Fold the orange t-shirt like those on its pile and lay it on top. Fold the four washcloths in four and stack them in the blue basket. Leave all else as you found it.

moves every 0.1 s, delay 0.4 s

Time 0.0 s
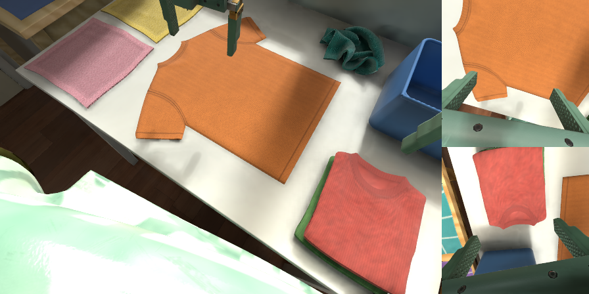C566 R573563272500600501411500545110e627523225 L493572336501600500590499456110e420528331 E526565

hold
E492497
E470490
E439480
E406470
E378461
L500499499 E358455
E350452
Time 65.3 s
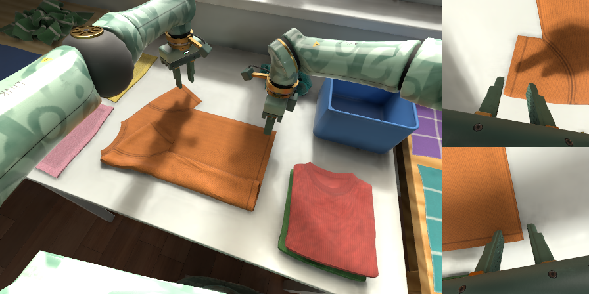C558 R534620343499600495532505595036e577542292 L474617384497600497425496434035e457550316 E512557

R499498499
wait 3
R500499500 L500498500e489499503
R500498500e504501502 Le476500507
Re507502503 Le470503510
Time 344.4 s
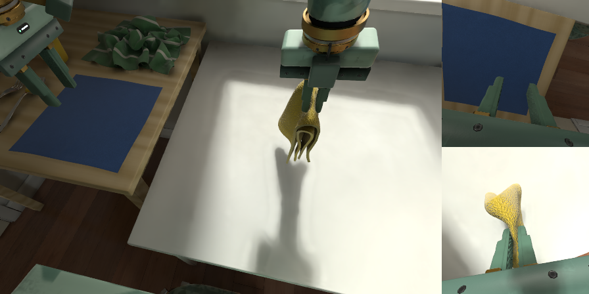C558 R543568318518598502595483474009e588493274 L432567319500600500480500402037e373524278 E512557

R531480527503499497500
R532482528503499497500
R532484529503499497500
R532486529503499497500
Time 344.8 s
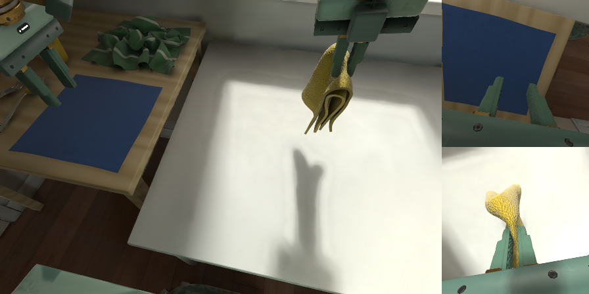C558 R553558326520598505595482474009e589491271 L432567319500600500480500402037e373524278 E512557

R531489529503499497500
R531491528503499498500e499512510
R529494527503499498500
R528496526502499498500
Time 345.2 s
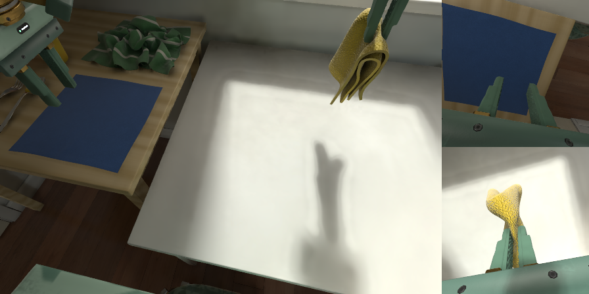C558 R566551338523597509595480475009e589490271 L432567319500600500480500402037e373524278 E512557

R524497523502499498500
R520498520502499498500
R513499512
hold
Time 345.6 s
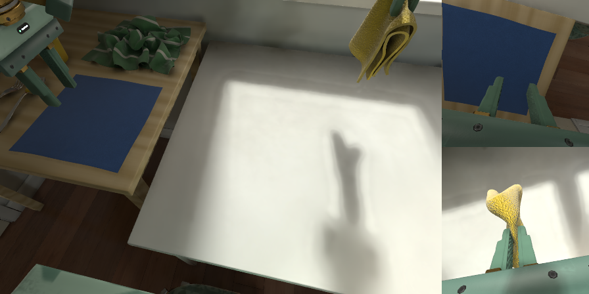C558 R579547350526596513594478475009e588495275 L432567319500600500480500402037e373524278 E512557

hold
hold
hold
hold
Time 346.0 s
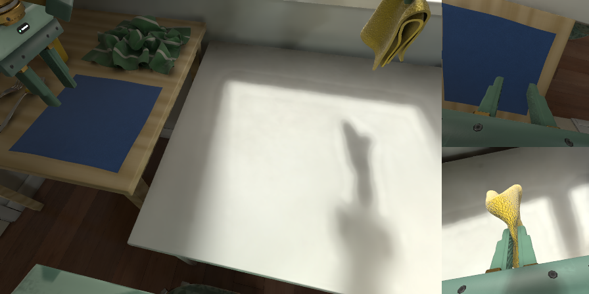C558 R588546359527595514594477476009e584500279 L432567319500600500480500402037e373524278 E512557

hold
R499499499
hold
hold
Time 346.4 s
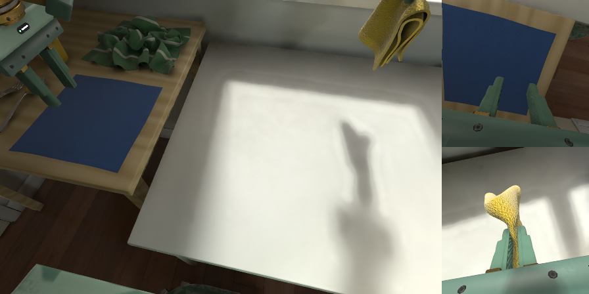C558 R588546359527595515594477476009e584499279 L432567319500600500480500402037e373524278 E512557

hold
hold
B500498500
B500493500
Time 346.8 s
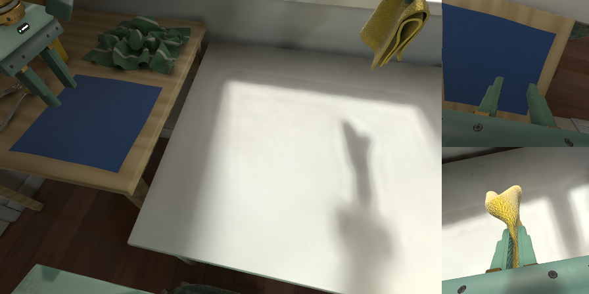C558 R588546359527595515594477476009e584499279 L432567319500600500480500402037e373524278 E512557

B500484500
B500476500
B500468500
B500461500
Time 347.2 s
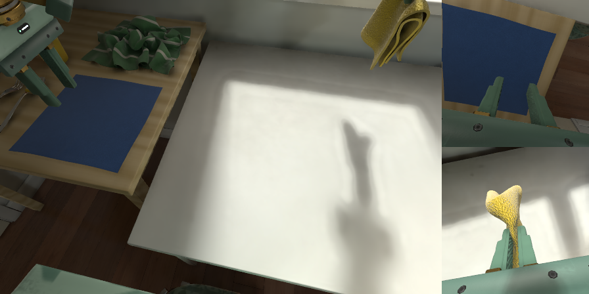C558 R588546359528595515594477476009e584499279 L432568319500600500480500402037e374524278 E512557

B500453500
B500447500
B500442500
B500437501
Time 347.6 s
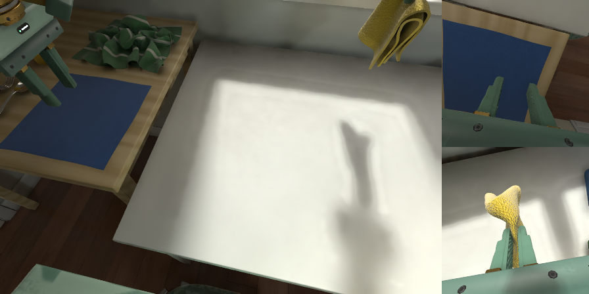C558 R588546359528595515594476476009e587499279 L432568319500600500480500402037e376524278 E512557

B500433501
B500431500
B500429500
B500427501
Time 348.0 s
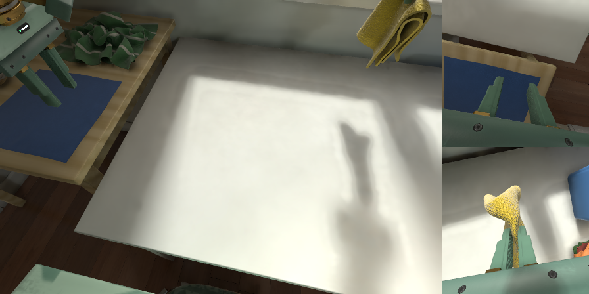C558 R588546359527595515594477476009e584499279 L432568319500600500480500402037e373524278 E512557

B500428501
B500430500
R498499500500500499500 B500431500
B500434500
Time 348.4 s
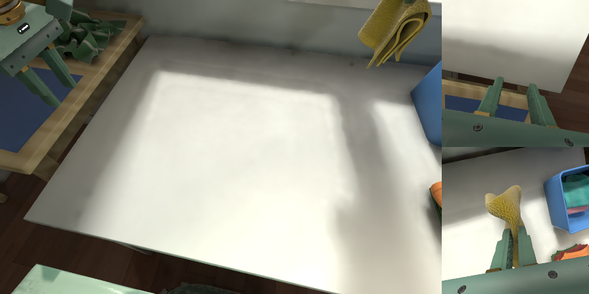C558 R588546359528595515594477476009e584499279 L432568319500600500480500402037e374524278 E512557

B500438500
B500444500
B500450501
B500457500
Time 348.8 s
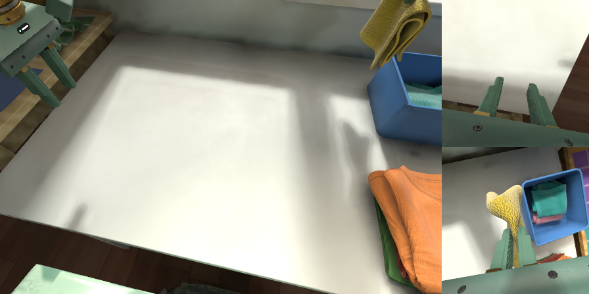C558 R588546359528595515594476476009e584499279 L432567319500600500480500402037e373524278 E512557

B500464500
B500470500
B500478500
B500487500
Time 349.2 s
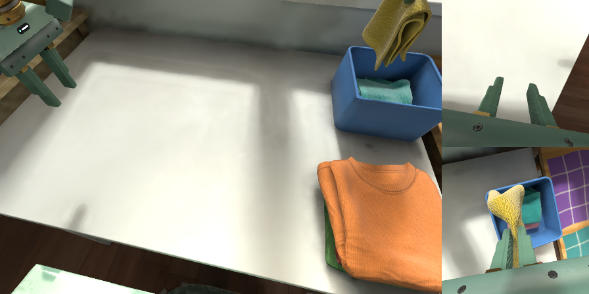C558 R588546359528595515594476476009e583499279 L432567319500600500480500402037e373524278 E512557

hold
hold
R499499499
hold
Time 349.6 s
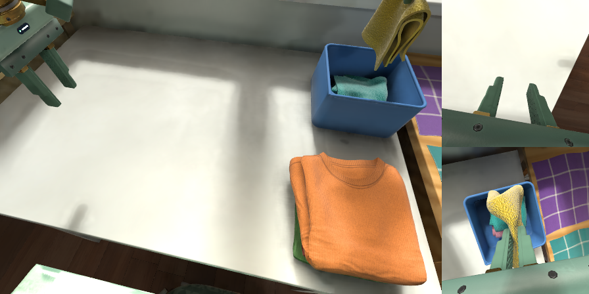C558 R588546359528595515594476476009e583499279 L432567319500600500480500402037e373524278 E512557

hold
hold
hold
hold
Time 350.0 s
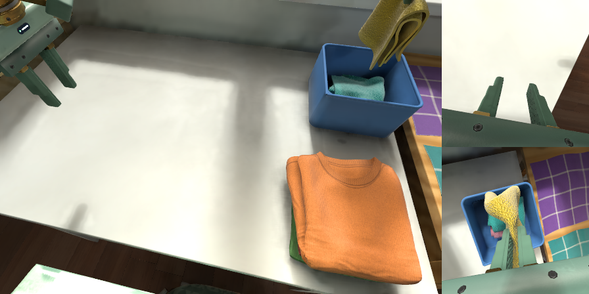C558 R588546359528595515594476476009e584499279 L432568319500600500480500402037e374524278 E512557

hold
hold
hold
hold
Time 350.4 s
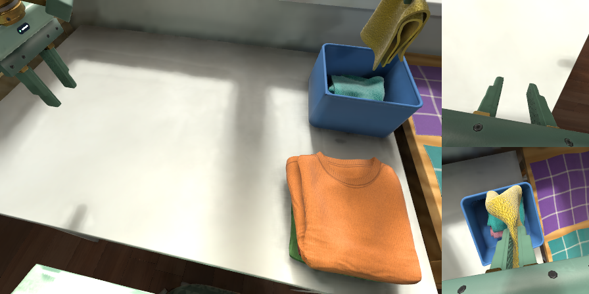C558 R588546359528595515594476476009e584499279 L432567319500600500480500402037e373524278 E512557

hold
hold
hold
hold
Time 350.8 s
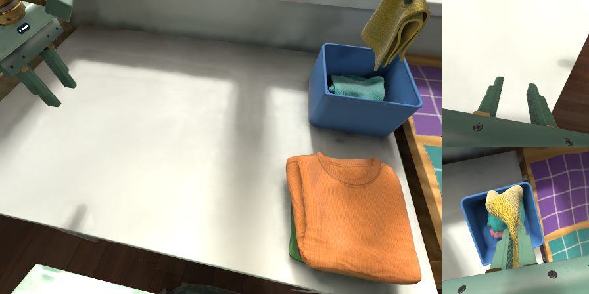C558 R588546359528595515594476476009e584499279 L432567319500600500480500402037e373524278 E512557

hold
hold
hold
hold
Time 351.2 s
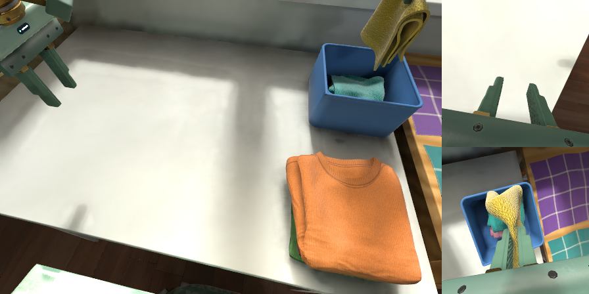C558 R588546359528595515594476476009e584499279 L432567319500600500480500402037e373524278 E512557

hold
hold
hold
hold
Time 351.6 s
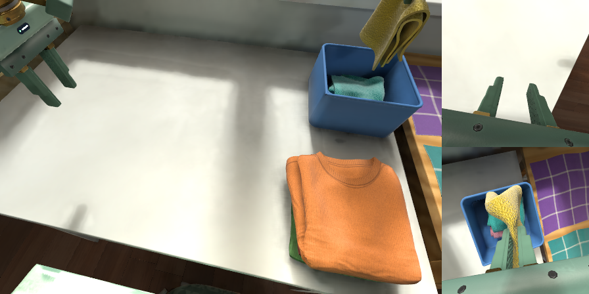C558 R588546359528595515594476476009e584499279 L432567319500600500480500402037e373524278 E512557

hold
hold
hold
R502504497499500499500
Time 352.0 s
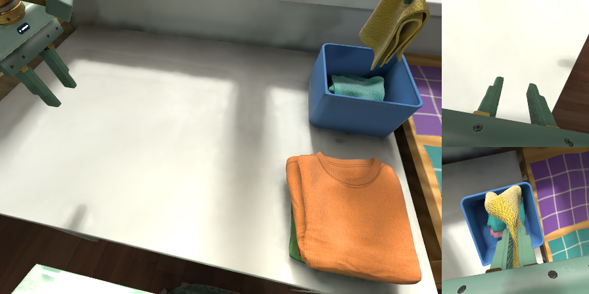C558 R588546359528595515594476476009e584499279 L432567319500600500480500402037e373524278 E512557

R504509495499500498500
R507512494499500498500e512506499
R508512494498501498500
R509513494498501498500
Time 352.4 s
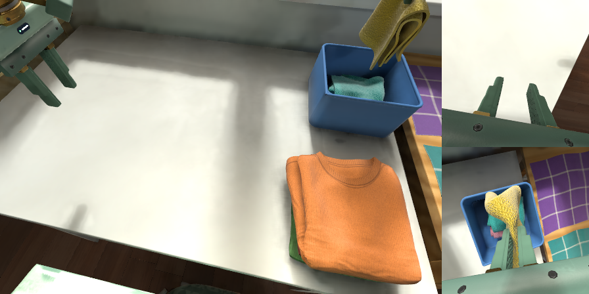C558 R588546359528595515594476476009e584499279 L432567319500600500480500402037e373524278 E512557

R510514494498501497500
R512515493498500497500
R513516494498500497500
R514516494498501496500
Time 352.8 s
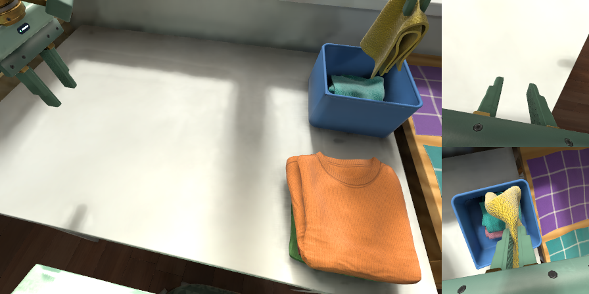C558 R590551357530594513593473476009e587501279 L432567319500600500480500402037e373524278 E512557

R515516494498501496500
R517515495498501495500e509511501
R519515495498501493500e508513501
R518517496497501493500
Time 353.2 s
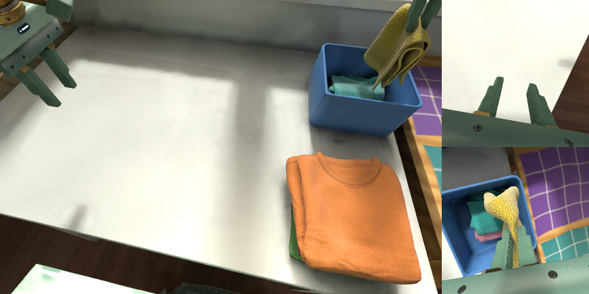C558 R595558354534594510592469476009e591503278 L432568319500600500480500402037e373524278 E512557

R513517496497501494500
R499516499e499513506
R486515502
R478513504
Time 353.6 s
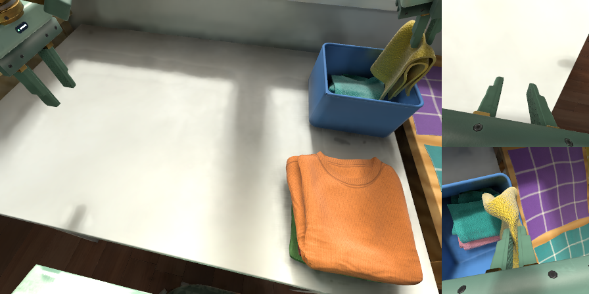C558 R602564352541591506589462475009e594507278 L432567319500600500480500402037e373524278 E512557

R476513504500500500500
R478515504499500501500
R481517504
R483518503500500501500
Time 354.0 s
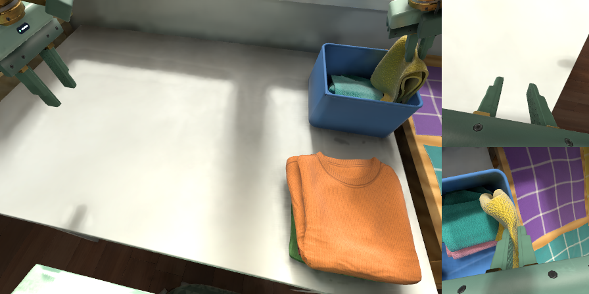C558 R603572352546589503587456476009e594512281 L432567319500600500480500402037e373524278 E512557

R484517503500499501500
R485516502499499502500
R485516502500500503500
R487515502500500504500
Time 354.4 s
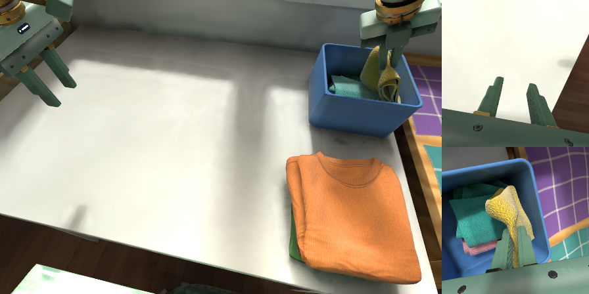C558 R594579354545589502587457476009e589516285 L432567319500600500480500402037e373524278 E512557

R488514502500499504500
R489513502500499504500
R489513502501499504500
R491511501501500504500
